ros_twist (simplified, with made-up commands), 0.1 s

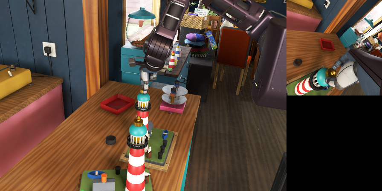R 465 -22 278, 1 0 -100, 48 -88 1, 10, tips 15 24 104, 13 56 105, 6 38 53, -9 36 47, -18 35 43. Base. Camera 256 769 652, 23 -87 -44, -96 -28 5

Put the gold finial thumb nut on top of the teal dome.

twist: {linear: {x: 0.005, y: -0.004, z: -0.004}, angular: {x: -0.01, y: 0.01, z: -0.11}}
gripper: {position: 0.000}
thumb: {thumb_x: 0.000, thumb_y: 0.000, thumb_z: 0.000}
index: {index_x: 0.000, index_y: 0.000, index_z: 0.000}
middle: {middle_x: 0.000, middle_y: 0.000, middle_z: 0.000}
ring: {ring_x: 0.000, ring_y: 0.000, ring_z: 0.000}
little: {little_x: 0.000, little_y: 0.000, little_z: 0.000}
cmd_vel: {linear: {x: 0.000, y: 0.000}, angular: {z: 0.00}}
